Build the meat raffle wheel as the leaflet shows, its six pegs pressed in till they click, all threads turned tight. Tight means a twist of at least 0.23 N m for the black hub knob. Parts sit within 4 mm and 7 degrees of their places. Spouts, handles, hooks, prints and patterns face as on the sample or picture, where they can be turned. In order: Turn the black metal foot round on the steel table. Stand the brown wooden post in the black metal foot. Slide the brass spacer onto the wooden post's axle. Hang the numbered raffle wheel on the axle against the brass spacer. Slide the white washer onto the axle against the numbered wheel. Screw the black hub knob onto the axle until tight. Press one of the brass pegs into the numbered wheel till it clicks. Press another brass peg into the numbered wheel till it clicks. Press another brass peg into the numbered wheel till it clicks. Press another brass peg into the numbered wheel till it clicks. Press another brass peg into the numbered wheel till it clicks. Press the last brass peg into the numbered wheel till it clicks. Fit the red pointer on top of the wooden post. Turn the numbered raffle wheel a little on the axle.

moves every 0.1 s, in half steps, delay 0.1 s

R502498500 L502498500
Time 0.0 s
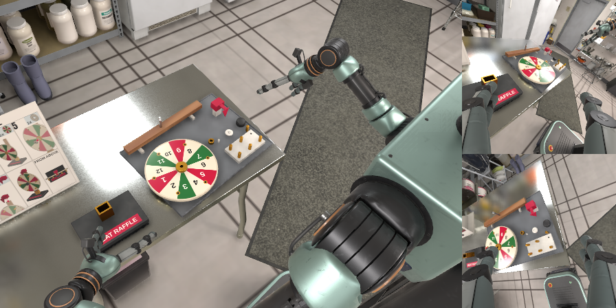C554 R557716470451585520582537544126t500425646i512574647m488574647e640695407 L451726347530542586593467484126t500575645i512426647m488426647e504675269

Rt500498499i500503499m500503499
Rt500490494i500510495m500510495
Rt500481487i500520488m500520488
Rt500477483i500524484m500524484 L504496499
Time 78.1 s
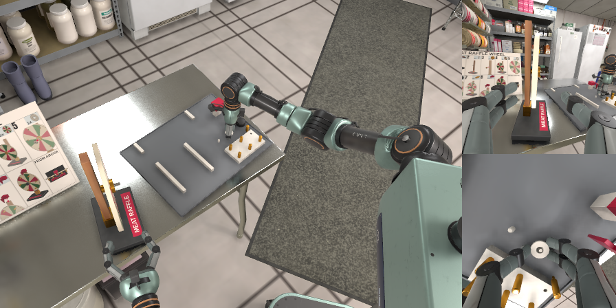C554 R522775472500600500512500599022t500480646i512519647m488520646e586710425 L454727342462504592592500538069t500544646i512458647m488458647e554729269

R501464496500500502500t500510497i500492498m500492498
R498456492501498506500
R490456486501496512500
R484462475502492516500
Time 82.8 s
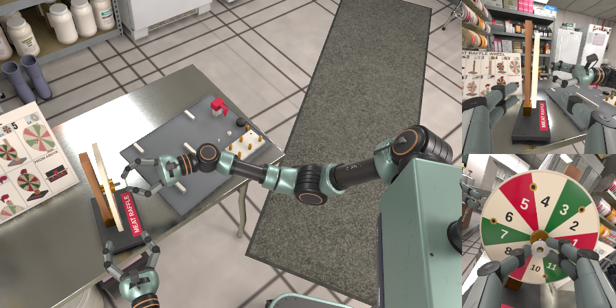C554 R448728387408500462467450580020t500481645i512519646m488519647e579728389 L454727342462504592592500538069t500544646i512458647m488458647e554729269

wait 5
R501496498
hold
R500496498
R500496498
R497496497
R497496497500502500500
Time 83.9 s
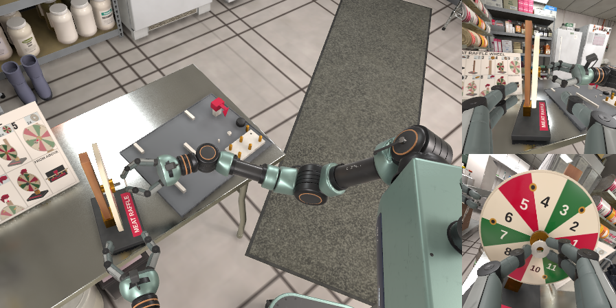C554 R447728387408500462467450580020t500481645i512519646m488519647e579728389 L454727342462504592592500538069t500544646i512458647m488458647e554729269

R497496497
R497498495
R497498495
R495498497
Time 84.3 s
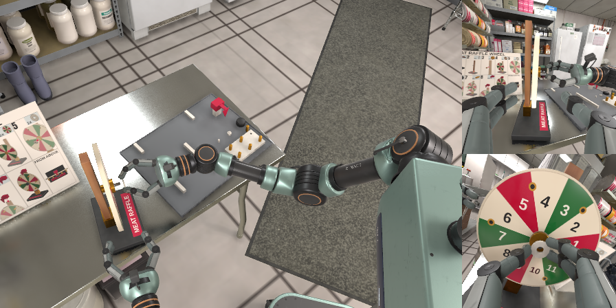C554 R446728386407500462467450580020t500481645i512519646m488519647e578727388 L454727342462504592592500538069t500544646i512458647m488458647e554729269

R495498497
R495496495
R497496495
R495496497
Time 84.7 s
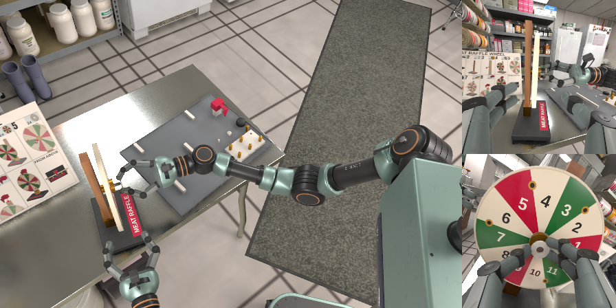C554 R444728385407500462467450580020t500481645i512519646m488519647e576726387 L454727342462504592592500538069t500544646i512458647m488458647e554729269

R495498497
R495498495
R495498495
hold
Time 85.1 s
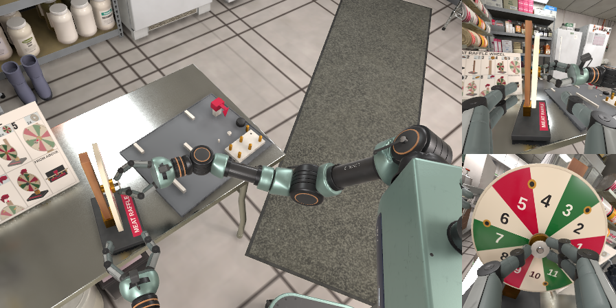C554 R443728385407500462467450580020t500481645i512519646m488519647e575725387 L454727342462504592592500538069t500544646i512458647m488458647e554729269

R500496498
hold
hold
hold
R501498498t500504499i500496499m500496499
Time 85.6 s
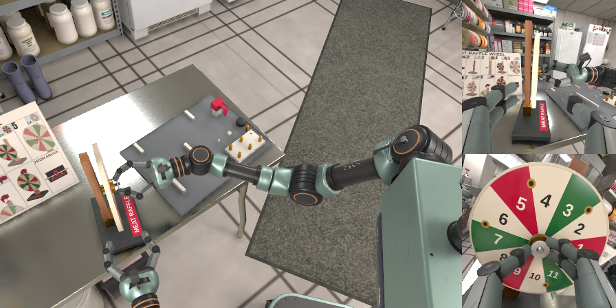C554 R442728385407500462467450580020t500481645i512519646m488519647e574725387 L454727342462504592592500538069t500544646i512458647m488458647e554729269

R501500498t500500499i500499500m500499500
Rt500499500i500502500m500502500
Rt500498500i500503500m500503500
Rt500497500i500504500m500504500
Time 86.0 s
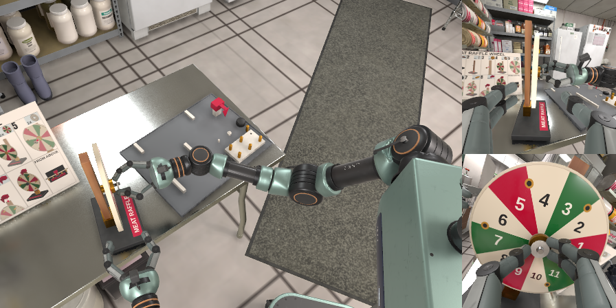C554 R442728385407500462467450580023t500479645i512520647m488520647e574725387 L454727342462504592592500538069t500544646i512458647m488458647e554729269

R504498499t500492500i500508500m500508500
R509498502t500490500i500510500m500512500
R516496507i500507500m500508500
R528496514502498500500t500496500
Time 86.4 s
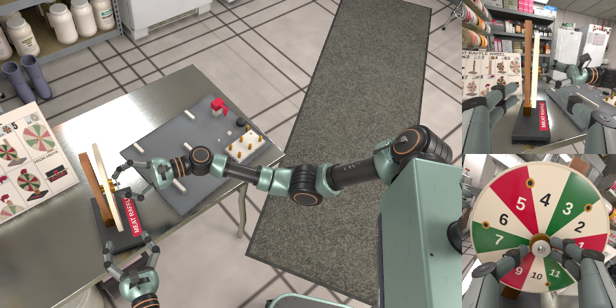C554 R443729385407500462467450580037t500472646i512527647m488527647e574725387 L454727342462504592592500538069t500544646i512458647m488458647e554729269

R540500521503496497500m500500499
R549504536509494494500m500499500
R554508547515490492500
R556512557522486489500
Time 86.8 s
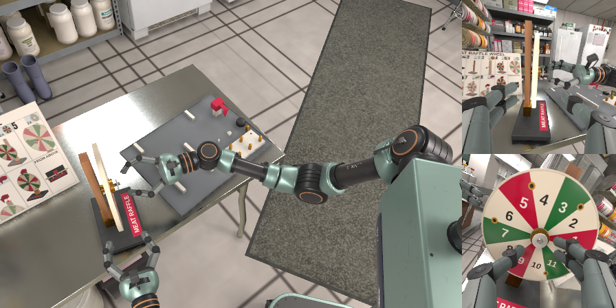C554 R448729388408502461465449579045t500469646i512530647m488531647e581728391 L454727342462503592592500538069t500544646i512458647m488458647e554729269

R558516564525482486500
R557518567527482483500
R555518567527480483500
R557518569529480483500
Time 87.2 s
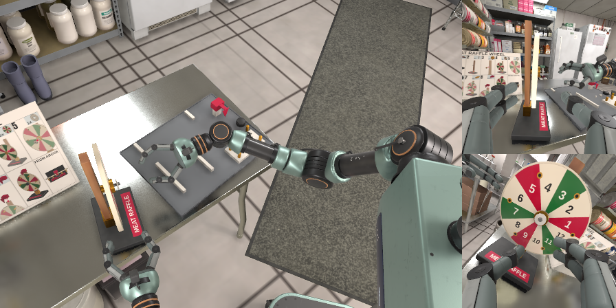C554 R461733401414519452451441564044t500468646i512531647m488530647e587727404 L454727342462504592592500538069t500544646i512458647m488458647e554729269

R557518567529480483500
R557518567527482483500
R554518565527482483500
R554516565527482483500
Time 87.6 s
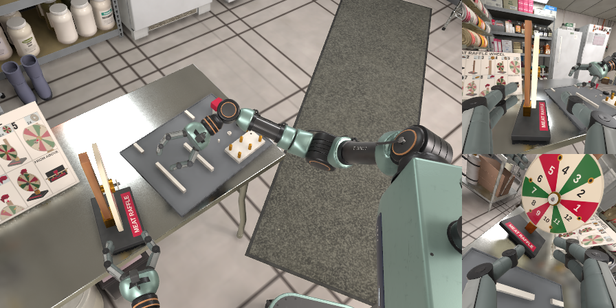C554 R473738415425539447436437544044t500468646i512531647m488530647e591721416 L454727342462504592592500538069t500544646i512458647m488458647e554729269

R556518563529482483500
R556518563528482481500
R556518565528480481500
R554516565527480483500
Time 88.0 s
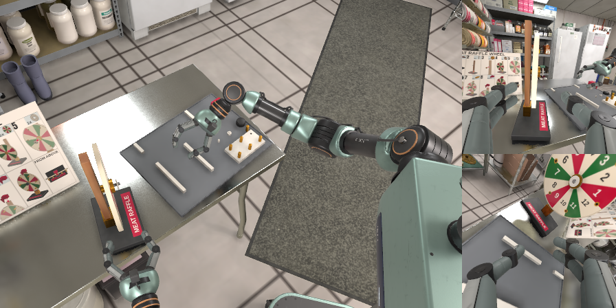C554 R485743429438558447424439523044t500468646i512531647m488530647e592716423 L454727342462504592592500538069t500544646i512458647m488458647e554729269

R556520565527482483500
R556518563529482483500
R556518563529482483500
R554518561529482483500
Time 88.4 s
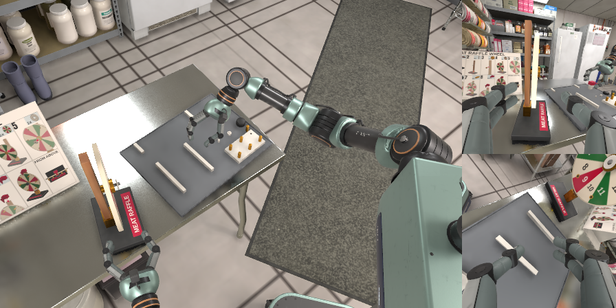C554 R496747443453574453415447501045t500468646i512531647m488530647e592710428 L454727342462504592592500538069t500544646i512458647m488458647e554729269

R556520563529482483500
R554518561527482483500
R556518563527482483500
R556518563528480481500
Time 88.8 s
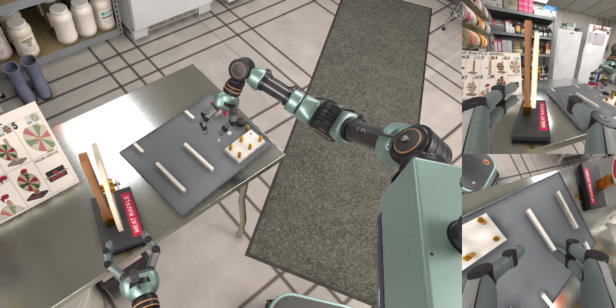C554 R506751455466586462411457483045t500468646i512531647m488530647e592706431 L454727342462504592592500538069t500544646i512458647m488458647e554729269

R556518563528480481500
R556518563529482483500
R557520560529482483500
R558522562529482483500
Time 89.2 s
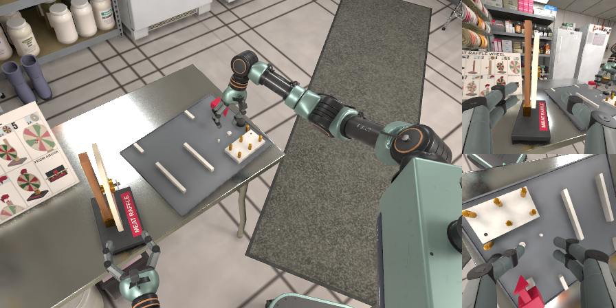C554 R519757470483596477411476463045t500468646i512531647m488530647e591704433 L454727342462504592592500538069t500544646i512458647m488458647e554729269

R553524557527482483500
R547530551523484486500
R535534537518488490500
R523538521513494493500
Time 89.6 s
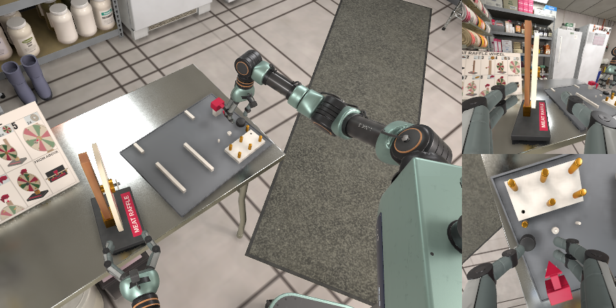C554 R530762483496600494414494449045t500468646i512531647m488530647e593704434 L454727342462504592592500538069t500544646i512458647m488458647e554729269

R512540509507496496500
R504536501
R501528498
R501516498
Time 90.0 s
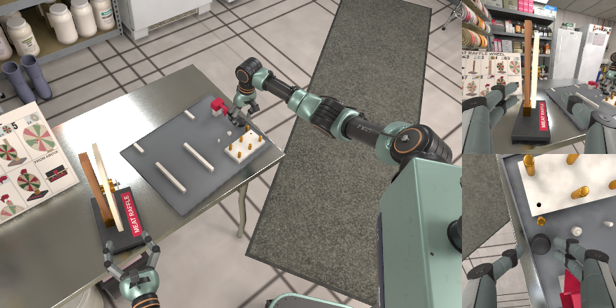C554 R534771486500600499416500445045t500468646i512531647m488530647e592705432 L454727342462504592592500538069t500544646i512458647m488458647e554729269

R501508498
hold
hold
hold
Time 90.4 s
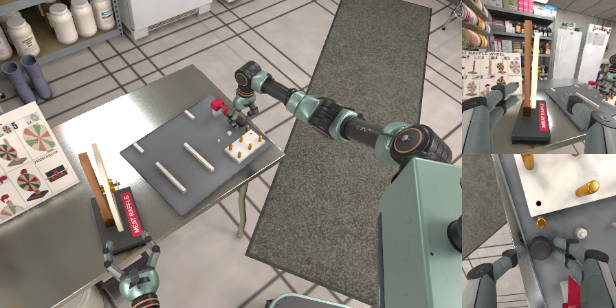C554 R533774486500600500416500445045t500468646i512531647m488530647e591705432 L454727342462504592592500538069t500544646i512458647m488458647e554729269

hold
hold
R503496495
hold
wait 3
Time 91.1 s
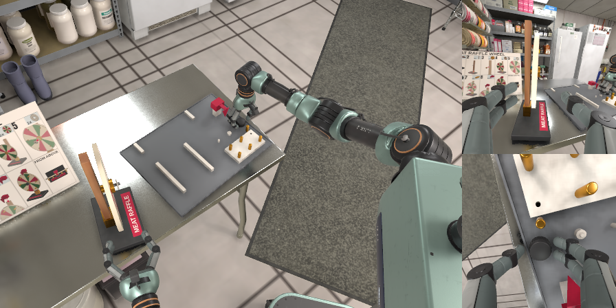C554 R533774486500600500416500445045t500468646i512531647m488530647e591706432 L454727342462504592592500538069t500544646i512458647m488458647e554729269

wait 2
R501496496t500505500i500495500m500494500
R499496496
Rt500505500i500495500m500494500
R501496498502500501500t500505500i500495500m500494500
Rt500505500i500495500m500494500
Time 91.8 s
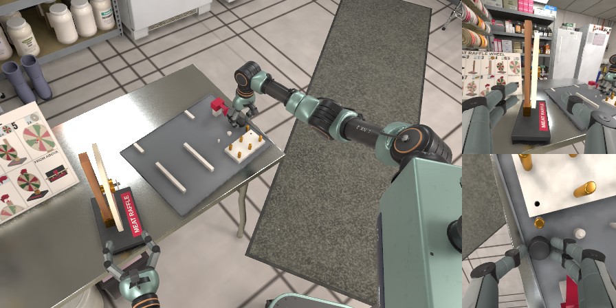C554 R533774486500600500416500445035t500473646i512526647m488525647e591705432 L454727342462504592592500538069t500544646i512458647m488458647e554729269

Rt500505500i500495500m500494500
Rt500501500i500495500m500499500
Rt500507498i500495499m500494498
R501496498t500519492i500487495m500485494
R501492498t500530485i500479491m500477490
